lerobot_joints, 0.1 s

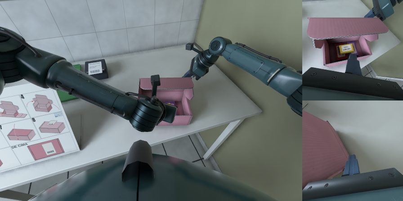R joints 68 37 -70 66 93 -67 -49, 608 -192 958, 18 46 -87, 94 -35 1, 0. L joints 93 10 -114 117 31 -69 102, 423 -72 993, 65 -32 -69, -44 -90 1, 0. Torso joints 472. Base. Head -4 49. Camera 107 -5 1397, 65 -4 -76, -6 -100 0
{"right_j1.pos": 67.9, "right_j2.pos": 37.0, "right_j3.pos": -70.4, "right_j4.pos": 65.6, "right_j5.pos": 93.0, "right_j6.pos": -66.7, "right_j7.pos": -48.5, "right_grip.pos": 0, "left_j1.pos": 92.9, "left_j2.pos": 9.7, "left_j3.pos": -114.4, "left_j4.pos": 117.4, "left_j5.pos": 31.3, "left_j6.pos": -69.2, "left_j7.pos": 102.3, "left_grip.pos": 0, "t1.pos": 472.2, "forward.pos": 0.0, "left.pos": 0.0, "turn_left.pos": 0.0, "pan.pos": -3.7, "tilt.pos": 49.3}

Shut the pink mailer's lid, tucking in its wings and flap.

{"right_j1.pos": 69.7, "right_j2.pos": 26.1, "right_j3.pos": -72.2, "right_j4.pos": 55.3, "right_j5.pos": 90.9, "right_j6.pos": -70.1, "right_j7.pos": -57.6, "right_grip.pos": 0, "left_j1.pos": 92.9, "left_j2.pos": 9.7, "left_j3.pos": -114.4, "left_j4.pos": 117.4, "left_j5.pos": 31.2, "left_j6.pos": -69.2, "left_j7.pos": 102.3, "left_grip.pos": 0, "t1.pos": 472.2, "forward.pos": 0.1, "left.pos": 0.2, "turn_left.pos": 0.0, "pan.pos": -3.7, "tilt.pos": 49.2}
